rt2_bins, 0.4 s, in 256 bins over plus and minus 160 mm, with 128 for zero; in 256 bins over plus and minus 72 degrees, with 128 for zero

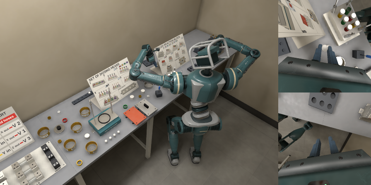R 400 -238 1005, 0 0 -100, 91 -42 0, 27. L 394 308 979, -1 -46 -89, -100 4 -1, 19. Base. Camera -1059 615 2094, 70 -7 -71, -10 -99 0

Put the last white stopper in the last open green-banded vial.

0 128 128 128 128 128 128 192 107 88 131 128 128 99 226 128 128 128
